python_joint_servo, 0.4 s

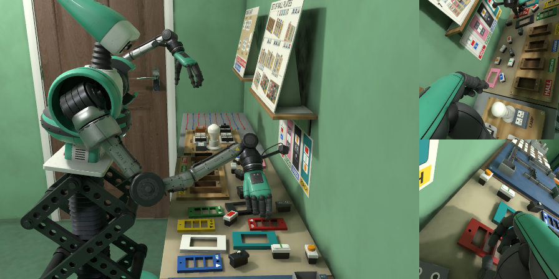R joints 40 15 -22 88 -18 -114 97, 564 -288 12, 14 -4 -99, 0 -100 4, 6, tips 18 32 106, 18 62 108, 7 44 74, -10 40 66, -21 39 59. L joints 100 113 -61 124 125 -82 -28, 320 369 302, 2 0 -100, -71 70 -1, 96, tips 15 12 123, 21 -106 124, 4 -106 125, -13 -107 122, -28 -104 102. Torso joints 219. Base. Camera 369 -1270 546, 3 96 -29, 100 -3 0
right.servo_j([0.699, 0.256, -0.384, 1.529, -0.317, -1.986, 1.696])
right.gripper.move(0.006)
right.move_thumb(0.018, 0.032, 0.106)
right.move_index(0.018, 0.062, 0.108)
right.move_middle(0.007, 0.044, 0.074)
right.move_ring(-0.010, 0.040, 0.066)
right.move_little(-0.021, 0.039, 0.059)
left.servo_j([1.750, 1.976, -1.056, 2.166, 2.184, -1.425, -0.480])
left.gripper.move(0.096)
left.move_thumb(0.015, 0.012, 0.123)
left.move_index(0.021, -0.106, 0.124)
left.move_middle(0.004, -0.106, 0.125)
left.move_ring(-0.013, -0.107, 0.122)
left.move_little(-0.028, -0.104, 0.102)
torso.move(0.219)
base.move(0.000, 0.000, 0.000)

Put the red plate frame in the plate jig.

right.servo_j([0.692, 0.248, -0.384, 1.510, -0.323, -1.972, 1.713])
right.move_thumb(0.018, 0.032, 0.107)
right.move_ring(-0.010, 0.040, 0.065)
right.move_little(-0.021, 0.039, 0.060)
